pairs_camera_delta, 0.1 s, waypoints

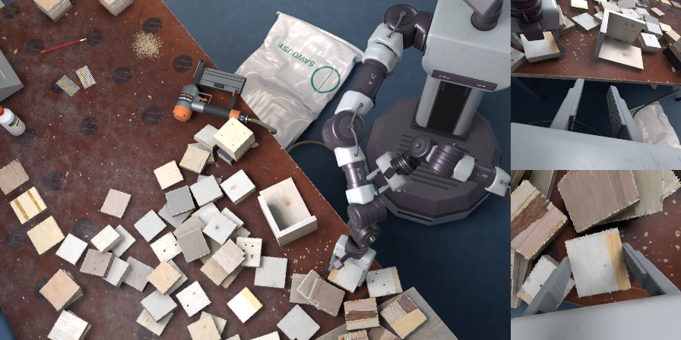R 273 315 1888, -11 69 72, -86 -43 28, 85. L 328 68 1887, -68 56 48, -41 -83 38, 40. Camera 1912, -11 -37 -92

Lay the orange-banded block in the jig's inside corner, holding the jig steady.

R: position x=+0 y=-10 z=-16 rotation rx=+0.0 ry=+0.0 rz=+0.1 grip=-26 | L: position x=+0 y=-1 z=+1 rotation rx=-0.1 ry=-0.1 rz=+0.1
